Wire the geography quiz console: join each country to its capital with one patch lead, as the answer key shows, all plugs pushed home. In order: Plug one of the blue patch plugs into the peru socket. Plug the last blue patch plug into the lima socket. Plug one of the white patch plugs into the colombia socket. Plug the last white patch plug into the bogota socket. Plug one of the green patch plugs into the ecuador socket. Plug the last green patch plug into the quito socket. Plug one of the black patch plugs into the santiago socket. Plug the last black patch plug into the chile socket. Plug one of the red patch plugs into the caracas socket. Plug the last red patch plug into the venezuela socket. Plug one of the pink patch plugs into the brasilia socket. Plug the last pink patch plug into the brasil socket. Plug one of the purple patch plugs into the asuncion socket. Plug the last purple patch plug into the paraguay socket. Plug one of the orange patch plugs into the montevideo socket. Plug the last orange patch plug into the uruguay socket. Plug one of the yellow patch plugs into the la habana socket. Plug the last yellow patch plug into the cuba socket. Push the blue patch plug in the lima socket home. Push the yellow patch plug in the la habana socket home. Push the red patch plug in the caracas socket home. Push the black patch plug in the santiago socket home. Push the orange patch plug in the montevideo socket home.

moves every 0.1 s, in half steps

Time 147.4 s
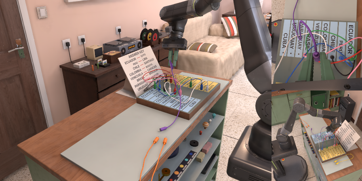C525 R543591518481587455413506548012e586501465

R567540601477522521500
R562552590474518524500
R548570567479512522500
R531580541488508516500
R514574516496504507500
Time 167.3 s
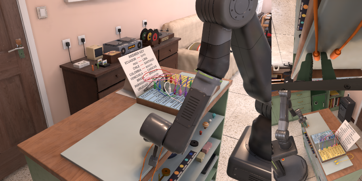C525 R523633427520570568404500529012e551510389

hold
R502498501
R502492501
R502482501
R502466504496502500500
R505446508488506497500
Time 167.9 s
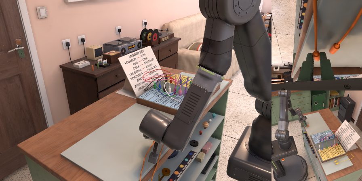C525 R523629427521571567404501529012e554507391

R507422516473510495500
R508404524457512494500
R504404538445514494500
R494416551438514494500
R483436560432510495500
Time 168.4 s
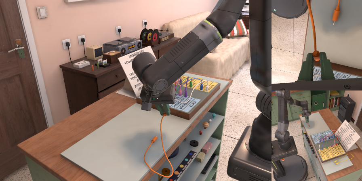C525 R524606435530591527409520535012e575492411

R478452569431504502500
R477460571430496513500
R479460572432492521500
R488462580437492529500
R502468591444494536500
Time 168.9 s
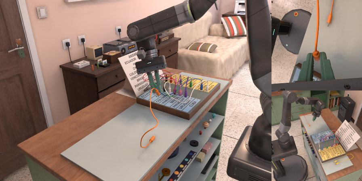C525 R518594456517592466404524516012e576493432

R529478601462506531500
R552488606478518520500
R566494605490526513500
R572498604496530507500
R573500602497528505500
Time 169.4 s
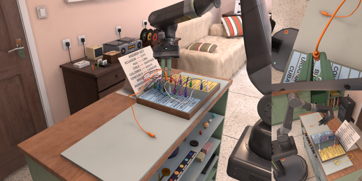C525 R532591485491584447405509530012e583495449

R572500604499528506500
R570502603499528509500
R570504603499526509500
R569512602496522510500
R564524601491520511500
